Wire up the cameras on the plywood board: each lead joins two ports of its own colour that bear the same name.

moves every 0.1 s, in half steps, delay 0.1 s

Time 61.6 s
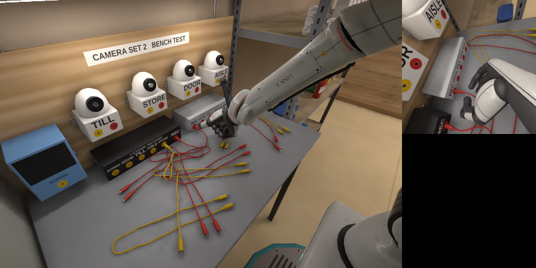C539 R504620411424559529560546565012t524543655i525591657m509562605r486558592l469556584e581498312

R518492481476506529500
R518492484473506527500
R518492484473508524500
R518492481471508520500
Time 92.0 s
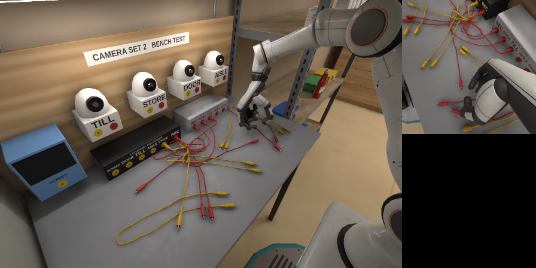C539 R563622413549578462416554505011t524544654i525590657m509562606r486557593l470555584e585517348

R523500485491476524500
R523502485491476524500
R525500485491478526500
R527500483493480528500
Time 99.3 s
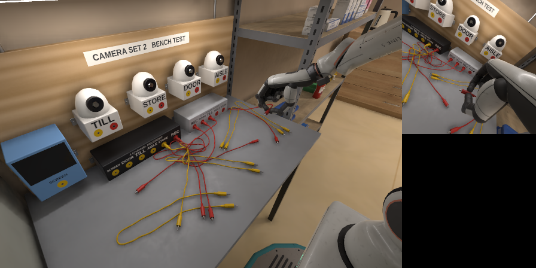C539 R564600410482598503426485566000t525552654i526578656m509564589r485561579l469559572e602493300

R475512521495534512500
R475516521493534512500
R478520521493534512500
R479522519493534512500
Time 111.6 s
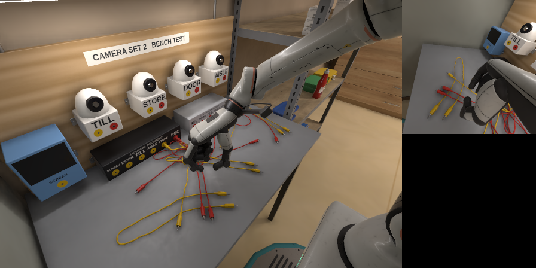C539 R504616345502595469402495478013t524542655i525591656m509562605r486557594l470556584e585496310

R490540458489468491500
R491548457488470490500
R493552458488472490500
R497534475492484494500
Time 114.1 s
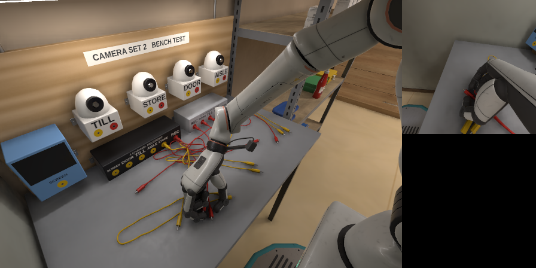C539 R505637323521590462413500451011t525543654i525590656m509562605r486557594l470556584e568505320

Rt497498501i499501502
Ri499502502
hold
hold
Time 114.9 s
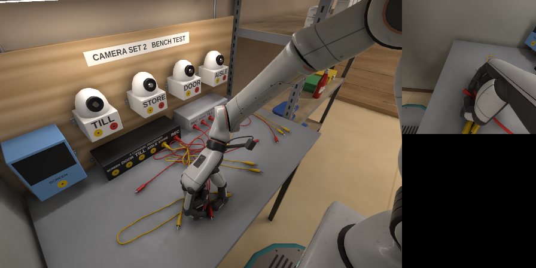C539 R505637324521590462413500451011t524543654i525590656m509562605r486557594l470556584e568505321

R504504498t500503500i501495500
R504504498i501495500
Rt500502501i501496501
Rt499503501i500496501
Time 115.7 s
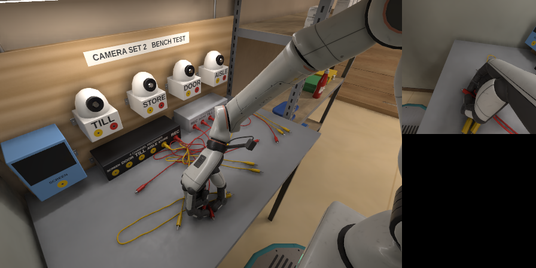C539 R506637324521590462413500451000t525551653i526579655m509562604r486557592l470556583e568505321

Rt503523489i504479488m500500495r500500496l501501496
Rt503524488i504478487m500500496r500500496
Ri504477486m500500496r500501496l500501497
Rm500500496r500501496l500501497
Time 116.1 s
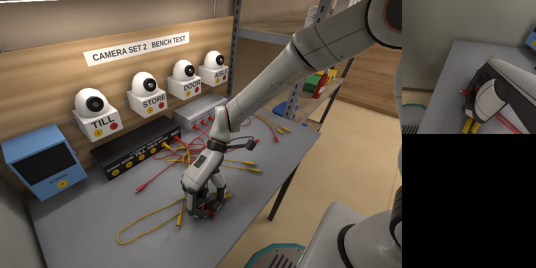C539 R506637324521590462413500451000t525552653i526578655m509562597r486557587l470557578e568505321

Rt504524487m500500496r499501496l500501497
Rm500500496r499501496l500501497
hold
R503500500m500501497r500502498l500501498
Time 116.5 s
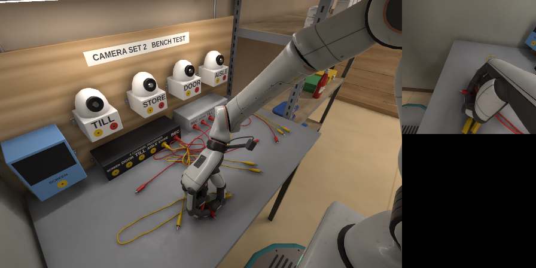C539 R506637324521590462413500451000t525552653i527578656m509562592r486558582l469558574e568505321

R504488501500502500500
R507474504500504500500
R511458509500506500500t503521489i503481488m500502499r499502499
R515450513498512499500t503517492i503484491m500502498r499502498l500501498
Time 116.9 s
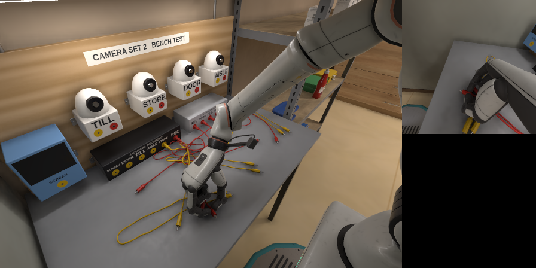C539 R506635324521590462412500452000t525552654i527578656m509563589r486560580l469559572e570504319

R522432518498520499500t502512494i501488493m500502497r500502497
R528418526500528497500t503514493i502486492m500500499r500501499l500500499
R534414531500534497500t503517492i503484491m500499501l501500501
R535418533500536497500t504520490i504482489
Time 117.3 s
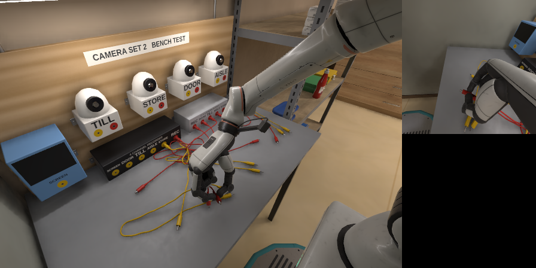C539 R509623327516590459407500463000t524552654i526578656m509565586r486562578l468560570e581497311

R533420535500536497500t504522488i503479487r500500501l501499501
R533426535500536497500t505524486i501477485m500500501
R533432535498536496500
R532436537498536496500
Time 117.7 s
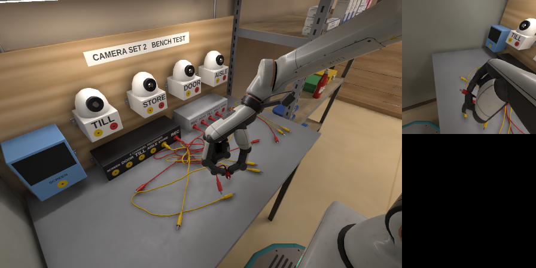C539 R517603336504590456400501494000t524553654i527578656m509564588r486562579l469559572e595493297

R531440541499536494500
R531446541501534496500
R531450544500536497500
R530454548500536497500
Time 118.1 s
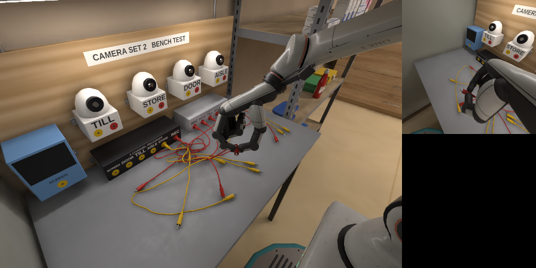C539 R523590344493589456403503522000t524552654i526578656m509564589r486562579l469559572e603492285

R529462552498536496500
R528470557498536496500
R526482560500536497500
R523492563500536497500
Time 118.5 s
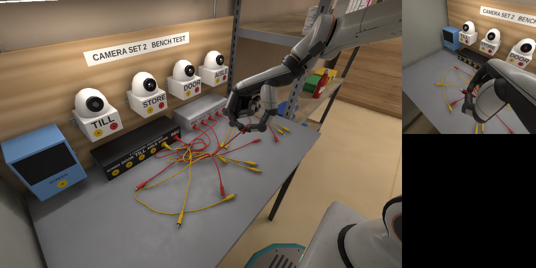C539 R530582355482589458413505549000t524552654i526578656m509564589r486562579l469559572e605493278

R522504565500536497500
R518514564500536497500
R516522562500538497500
R513526560501538498500
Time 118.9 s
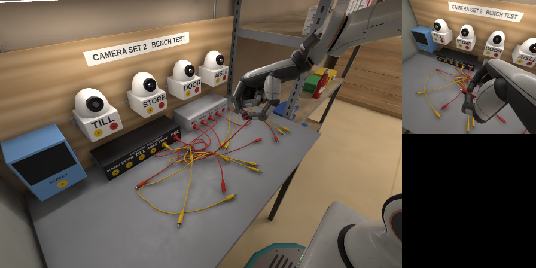C539 R534582369472588462429508570000t525552654i526578656m509564589r486562579l469559572e604492279

R512530559501538498500
R510532557501538498500
R510536557501538498500
R510536554500536497500
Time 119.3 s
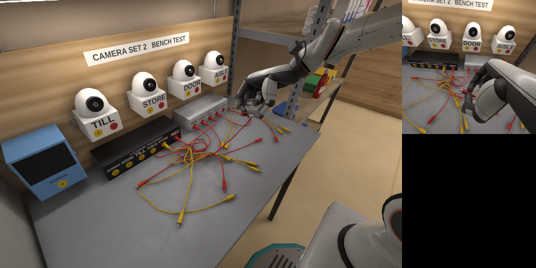C539 R536588383463588470452509587000t525552654i526578656m509564589r486562579l469559572e603492282

R508540553500538497500
R507540555501538498500
R505540553501538498500
R507542555501538498500
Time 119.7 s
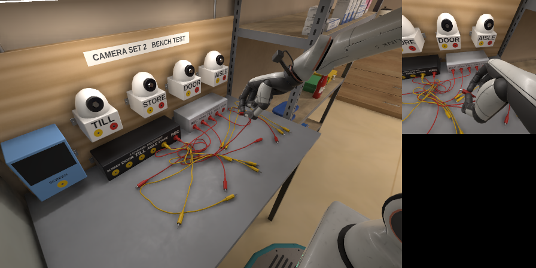C539 R538596395456588480478511597000t525552654i526578656m509564589r486562579l469559572e601492288

R506542556501538498500
R505542553501536498500
R505536548501532498500
R504534542501528498500
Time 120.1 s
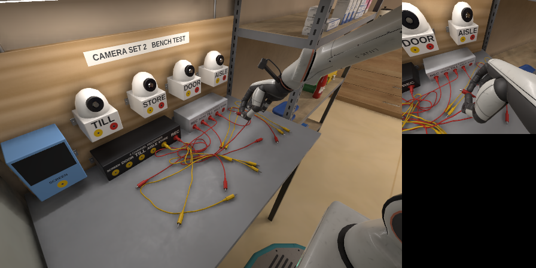C539 R539605408452587491505513599000t525552654i526578656m509564589r486562579l469559572e599492297

R502530538501524498500
R502526535501520498500
R503522531501518498500
R504520527500516500500
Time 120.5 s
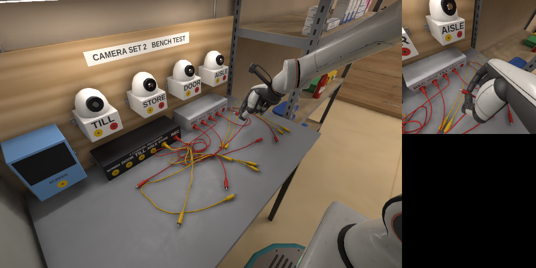C539 R540611416452588499522513597000t525552654i526578656m509564589r486562579l469559572e595494305

R504518527500516500500
R504520529500518500500t505521488i504481488l500501500
R505522532500518500500t504517491i503485491m500501498r499501498l500501499
R505522535500520500500t503513494i502489494m500501497l500501498
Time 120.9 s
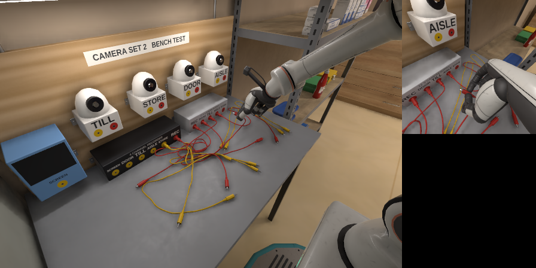C539 R540616424452588505535514592000t525552654i526578656m509564589r486562579l468559572e592495311

R505526541500522500500t503511495i502491495m500500499l501500499
R502530551500526500500t503514493i502488493m500499501r500499500l501500501
R501540565500532500500t503516491i502486491r500499501
R498546578502534501500t504519489i503483489m500500502l501499501
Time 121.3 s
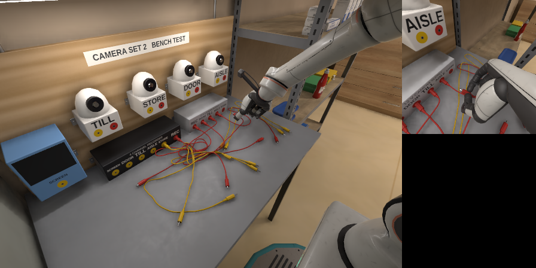C539 R541623433453587512550515585000t526552654i527578656m509564587r485562578l468560571e588499321

R490542582502530501500t504522488i504481488l501499501
R480532574500524500500t504524486i505479486
R486516543501514498500t504525485i505478485
R497502513
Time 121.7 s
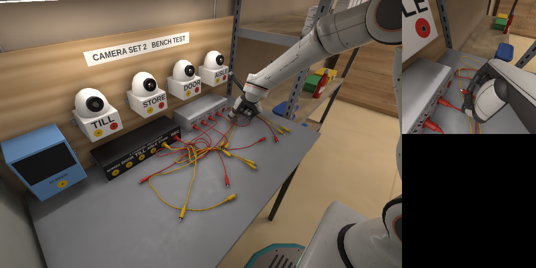C539 R539632451456587521567517573000t525552654i526578656m509564589r485561579l468559572e580509336

hold
Rt504522487i504481488m500500499
Rt503518490i503485491m500501497r500501498l500501498
Rt503513493i502489494
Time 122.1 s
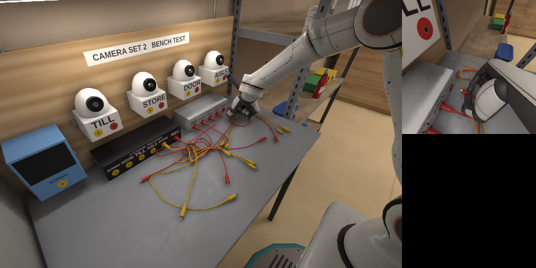C539 R538633453457587522568516571000t525552654i526578656m509564589r485561579l468559572e579510337

R500498500t503511494i502491495m500500499r500501499l500501500
R493496505498498490500m500499501r500500501l501500501
R487496513492496481500
R483494514492494478500t502513493i502490494m500500502l501499501
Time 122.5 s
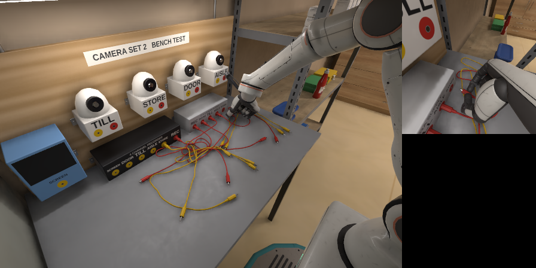C539 R538633453459589522569514571000t526551654i526578656m509565587r486562578l468560571e578511338

R484494513492494478500t502516492i502487493m500500502
R487496510t503518490i503485491
R487498510498498496500t504521488i504483489
R492498509t503523487i502480487
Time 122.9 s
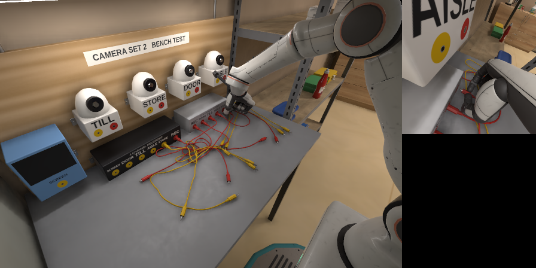C539 R535633456471595515568509573000t526552654i528578656m509564589r486562579l468560571e574515341

R494496508t504525485i502478485
Rt504524486i504480487
Ri504479487
Rt505525485i505478486
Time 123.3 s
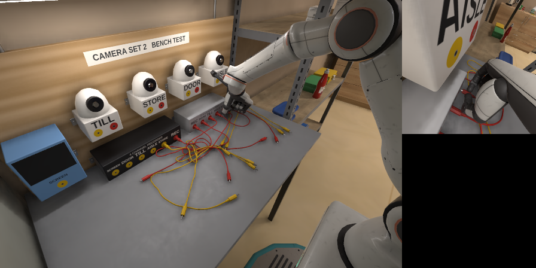C539 R533633458472595515568509573000t525552654i526578656m509564589r486562579l468559571e573516342

hold
hold
hold
R500496500506502505500
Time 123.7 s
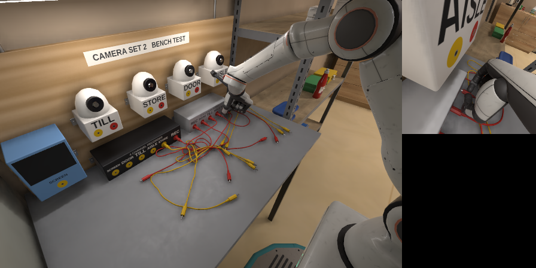C539 R533633458472595515568509573000t525552654i526578656m509564589r486562579l468559571e573516342

R500494500510504510500
R497490500506504508500
R493490502
R491492505505500504500
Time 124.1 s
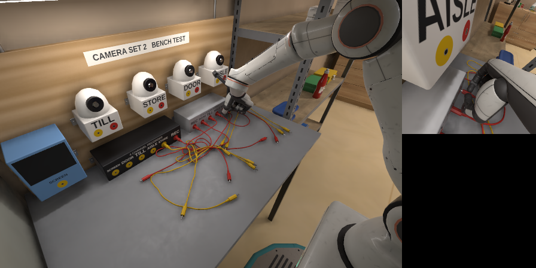C539 R533633458468593519569509572000t525552654i526578656m509564589r486562579l468559571e574515341

R490492510508498506500
R487488510503500500500
R484486510497502495500
R487490510500500500500
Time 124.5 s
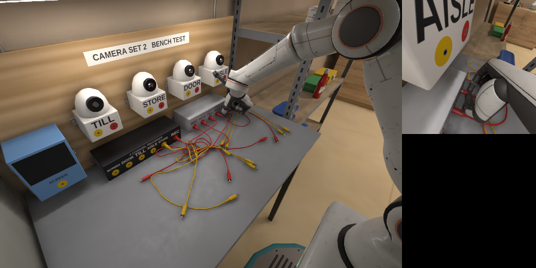C539 R532633458467592521569508572000t525552654i526578656m509564589r486562579l468559571e573516342

R491494505505496507500
R491494505506496505500
hold
R491494505502498501500
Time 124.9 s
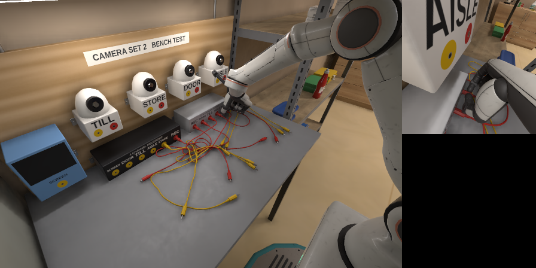C539 R532632459467592521569508572000t524552654i526578657m509564589r486562579l468559571e573516342

hold
hold
R495496503t505519489i504483489
R500498500t501507497i501494497
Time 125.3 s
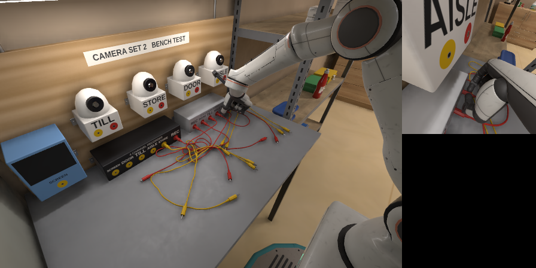C539 R532632459466592521569509572000t524552654i526578657m509564589r486562579l468559571e573516342

Rt500499500i500501500
R501494498t500499500
R512486489500498500500t500498500i500502500
R525476479503494500500t500497500i500502500
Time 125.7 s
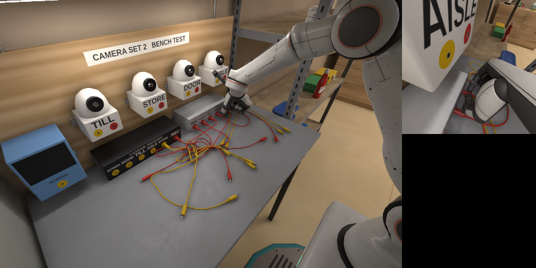C539 R532632459466592521568508573000t524551654i526579657m509564589r486562579l468559571e574515341

R538470472506480499500t500494500i499507500m500499503r500499502l500499502
R544472469507468498500t500492500i498510500m500499508r500495505l502496504
R545480467508464496500t500495500i499508500m500499508r500498506l501499506
R542486467507464498500m499500509r500496507l501498505
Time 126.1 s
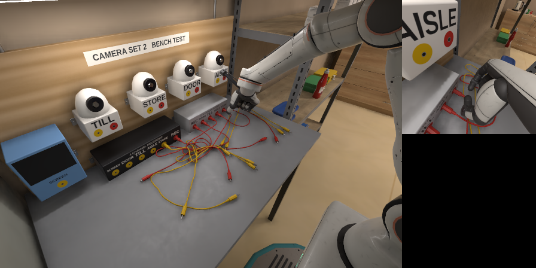C539 R539627454464591520558505582009t524545654i525587657m509563593r486560581l469557574e580508335

R541488469506462499500m499499507r500499509l501499507
R540490470507462501500m500498505l501499506
R538492469506462502500m500500503r500501504l501500505
R537496471505462504500m500500503r500500502
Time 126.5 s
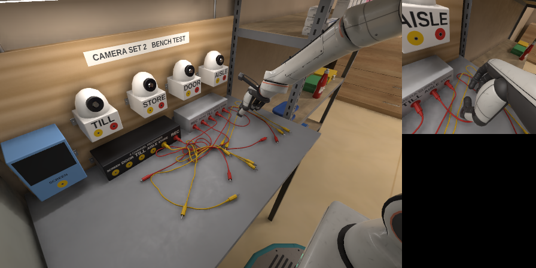C539 R547624447461591514532499595012t524543654i525591657m509562603r486557592l470555582e589503329

R537494474505464504500
R536498472503464503500
R534496474503462503500
R533496475503462503500
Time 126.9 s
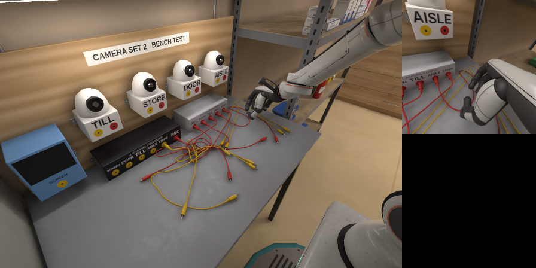C539 R555623441457590506504496600012t524543654i525591657m509561605r486557594l470556585e596501327

R532496477503462503500
R532498477503462503500
R531498478502462501500
R531496478502462501500
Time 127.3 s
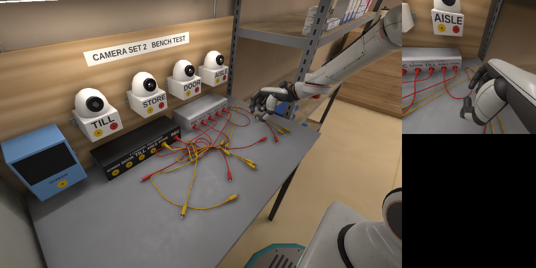C539 R562622435456590496475492596012t524543654i525591657m509561605r486557594l470556585e602502329

R528496479502462501500
R528498479500462500500
R526498480498462499500
R526498480498462499500
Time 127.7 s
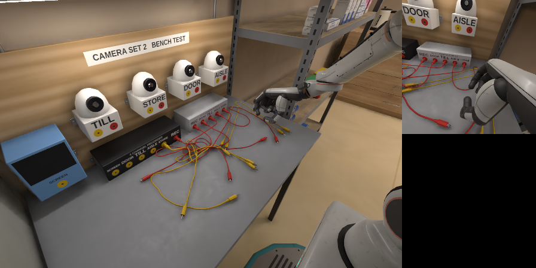C539 R568622429459590485448491585012t524543654i525591657m509561605r486557594l470556585e606505334

R525500482500462497500
R526500480500462497500
R526502477500462497500
R525502479498462496500
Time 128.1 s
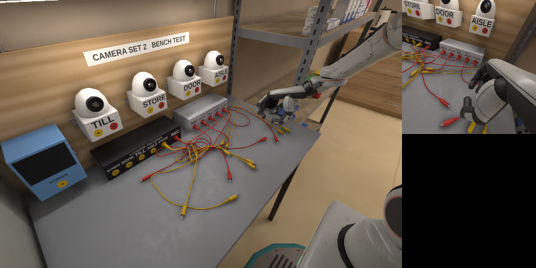C539 R574622425467591475428492569012t524543654i525591657m509561605r486557594l470556585e610509339

R523504478497462495500
R526510475497462495500
R523522472493466496500
R519532474490472497500
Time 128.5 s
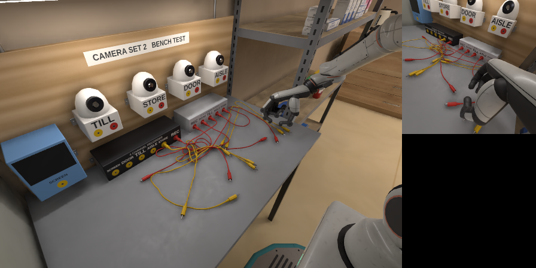C539 R581624418480592465410496542012t524543654i525591657m509561605r486557594l470556585e611513345

R510524485493484496500
hold
hold
hold
